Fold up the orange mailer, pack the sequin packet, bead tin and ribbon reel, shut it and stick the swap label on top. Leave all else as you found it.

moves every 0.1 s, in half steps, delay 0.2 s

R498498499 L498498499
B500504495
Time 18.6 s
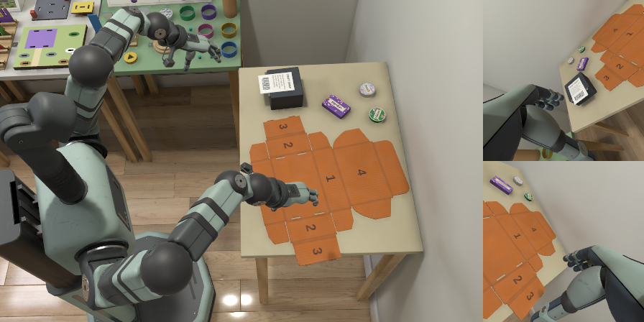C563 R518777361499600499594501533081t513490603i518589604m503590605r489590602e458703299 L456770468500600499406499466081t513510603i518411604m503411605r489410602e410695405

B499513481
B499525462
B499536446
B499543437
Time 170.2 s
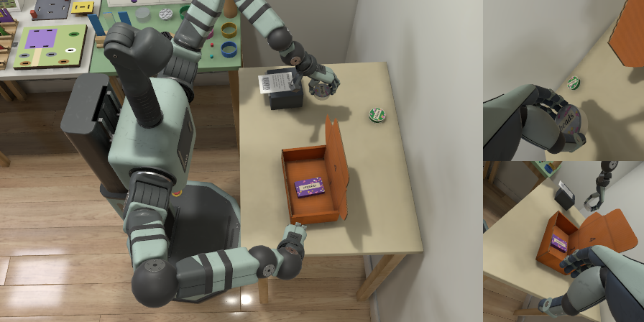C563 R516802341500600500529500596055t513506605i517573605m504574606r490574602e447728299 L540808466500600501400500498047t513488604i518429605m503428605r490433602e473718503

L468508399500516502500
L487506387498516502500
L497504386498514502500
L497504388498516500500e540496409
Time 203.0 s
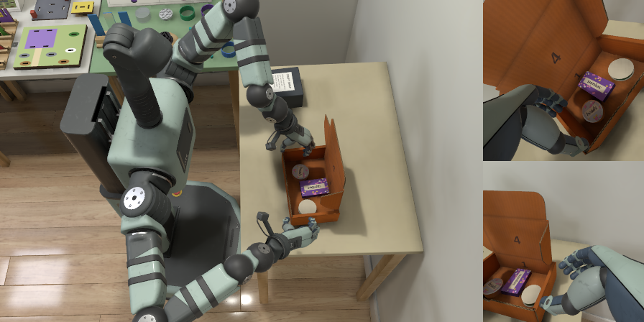C563 R520803360503574568600501494049t513509605i518570605m504570606r489570602e441762285 L526808421481598495402481504055t513495605i518427605m503426605r490427602e487716478

R483510584449476512500 L520490590450474482500
R490510588451474510500 L520492588450474482500
R488512588451474510500 L518494587449474480500
R488512588451474512500 L518496585449474480500
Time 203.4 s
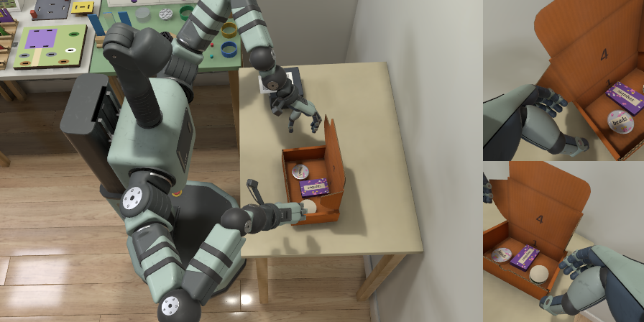C563 R515805374491593536600507507048t513509605i518570605m504570606r489570602e465747298 L531805437497592460401493491055t513495605i518427605m503426605r490427602e477729511

R487520584455476511500 L523500576448480484500
R492538575467482508500 L531504557446494488500
R499562561480490504500e552496605 L541508540445506490500
R502586536e544522569 L548510529445514490500
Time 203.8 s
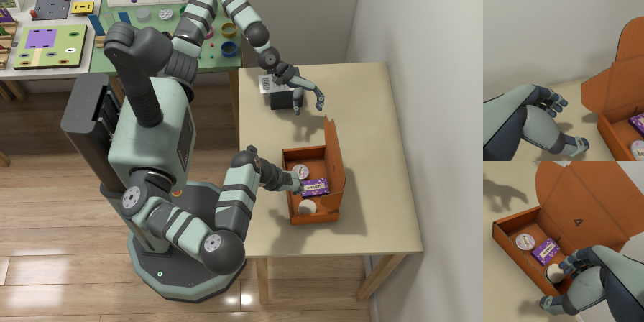C563 R512809390481598501596519520048t513509605i518570605m504570606r489570602e484734327 L536804452516569430403499477055t513495605i518427605m503426605r490427602e459762534

R502594516e539544540 L553510522446516488500
R498586504 L556508514448514488500
R498572500 L562510499457512491500
R498554498 L576512475475508495500
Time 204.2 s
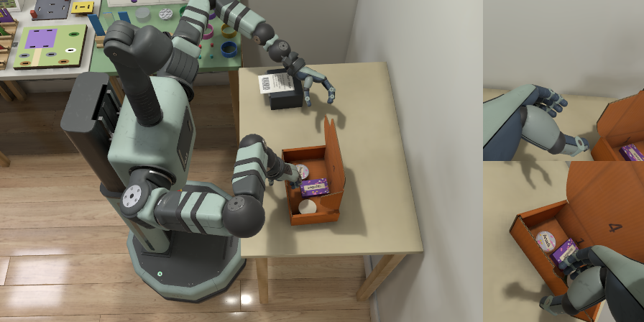C563 R513826397479598495595521522048t513509605i518570605m504570606r489570602e492741337 L547806457512536407401498486055t513495605i518427605m503426605r490427602e462765533

R498540498 L574510461
R498530498 L545504471498500498500
R498520498 L511498489
R494510499
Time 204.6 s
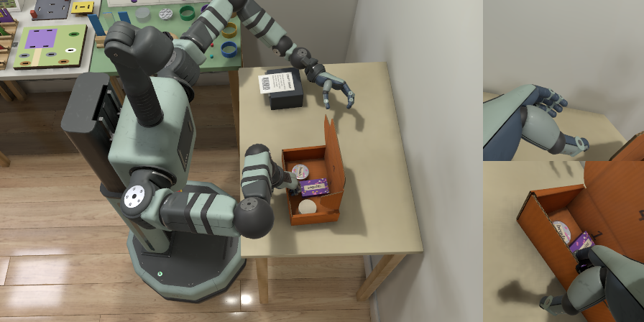C563 R513838397480598496595521522047t513509605i518569605m504569605r489570602e495747339 L562808453508521403400499492055t513495605i518427605m503426605r490427602e481762523

L498496500
Ri500501501 L502498500500500500500
hold
Ri501502501m500503501
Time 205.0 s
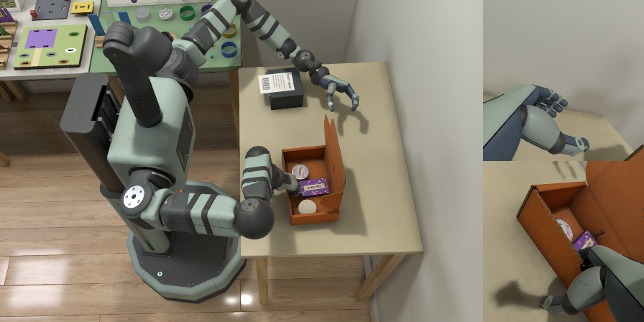C563 R513838397481598496596519522047t513509605i517568605m504568605r489570602e495747339 L562808453509521403400500491055t513495605i518427605m503426605r490427602e481762523

Ri501503501
hold
Ri501503501 L498498496
Ri501504500m499503500 L497498494
L497498494
Rm499503500
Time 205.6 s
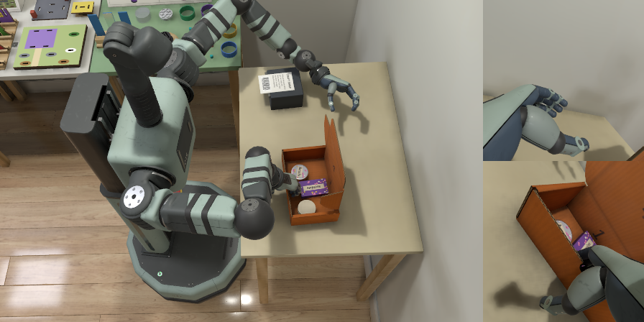C563 R513838397482598496596519522047t513509605i517568606m504569605r489570602e495747339 L562808453509521403400500491055t513495605i518427605m503426605r490427602e481762523

hold
Ri502505501
L497498488
Rm500503501 L494498460
L493500440
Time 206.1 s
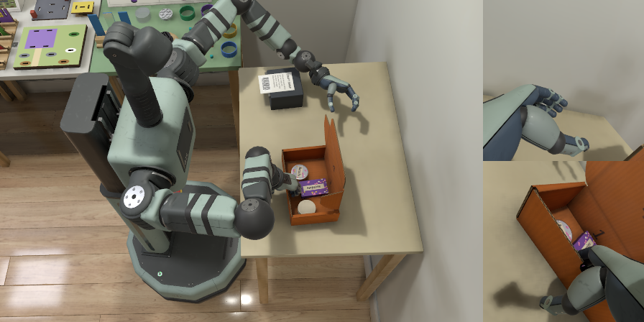C563 R513838397482598496596519522048t513509605i517568605m503570605r489570602e495747339 L562808452509521403400500491055t513495605i518427605m503426605r490427602e481762523

R494510499498498504500 L493500442
Ri501506500 L487500457500502500500
L467498476500510500500
Rm500501501 L448498486500516500500
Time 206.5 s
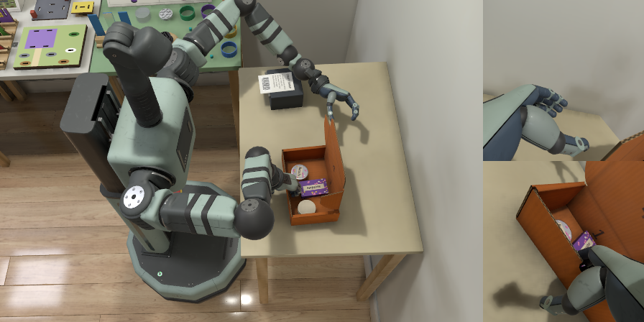C563 R513838397482598496596519522048t513509605i518568606m503570605r489570602e495747339 L560808441508521403400500492055t513495605i518427605m503426605r490427602e486761519

L440500487500518500500e478508519
L443500480500518500500t500501499e483508514
Ri501507500 L448500470500516500500t500503499e496500502
L455500455500514500500t500505499
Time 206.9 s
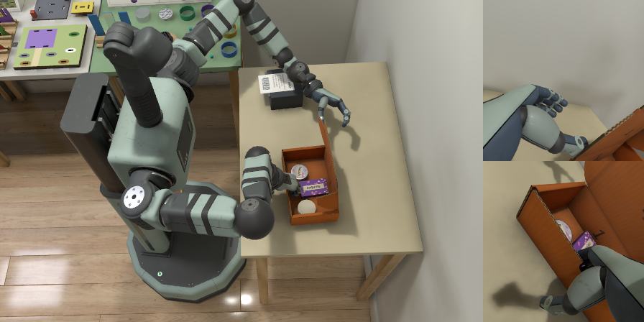C563 R513837397482598496596519522048t513509605i518568606m503570605r489570602e495747339 L550808438498521402400500502052t513492605i518427605m503426605r490427602e482762522

L467498441500510500500
Rm501501501 L483498438t500506500
L499500442500492500500
Ri502508499 L512498448500480500500t500504500
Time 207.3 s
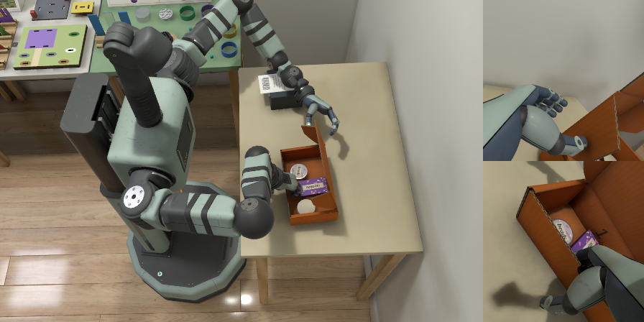C563 R513837397482598496596519522048t513509605i517568606m503570605r489570602e495747339 L542808430490521403401500510054t512493604i518427605m503426605r490427602e485761520

Rm501500500 L523500457500472500500
L527498469500472498500t501501500
L516500484
Ri500506500 L506500495500494500500t501499501
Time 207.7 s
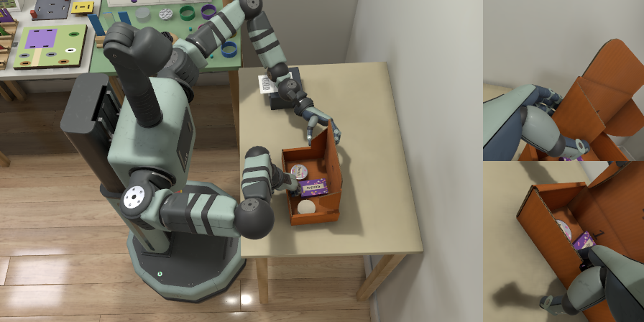C563 R513838397482598496596519522049t513509605i519571605m503570605r489570602e495747339 L546808420504521402400500496059t512498604i518427605m503426605r490427602e492761513

Rm501500501 Lt500498501
R496510498i500505501 Lt500497501
Lt500496500
Ri500505501 Lt499496500
